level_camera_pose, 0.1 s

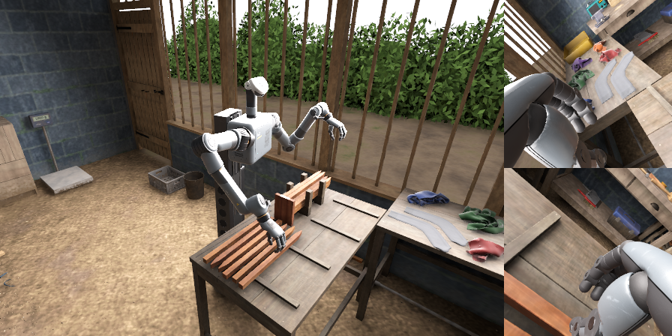R 112 911 1045, -1 100 -1, 78 0 -63, 31, tips 17 23 123, 26 70 124, 6 71 124, -15 71 121. L 553 646 1762, 15 98 -12, -77 20 60, 32, tips 17 -23 123, 26 -71 125, 6 -71 124, -15 -72 121. Base. Camera 1815, 0 44 90, 100 0 0
R528728511499600499578500437031t500500500i500500500m500500500r500500500 L638661690515598488423520560032t500500500i500500500m500500500r500500500 B500500500

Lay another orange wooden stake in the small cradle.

R526736510500600500576500435031i500499500 L638662690515598488423520560032
